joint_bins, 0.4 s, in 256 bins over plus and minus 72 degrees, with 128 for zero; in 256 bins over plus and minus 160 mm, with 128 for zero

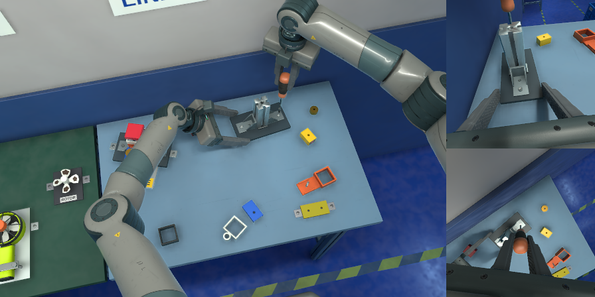R joints 79 10 -69 60 -110 100 89, 750 -62 194, 0 0 -100, -68 -73 0, 27. L joints 62 27 -80 59 -62 51 -74, 735 67 19, 8 -74 -67, -99 -11 0, 94. Torso joints 763. Base. Camera 154 213 1123, 43 -7 -90, -22 -98 -3

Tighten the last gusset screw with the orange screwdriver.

131 129 121 128 134 125 52 33 128 128 128 128 128 128 128 175 128 128 128 128
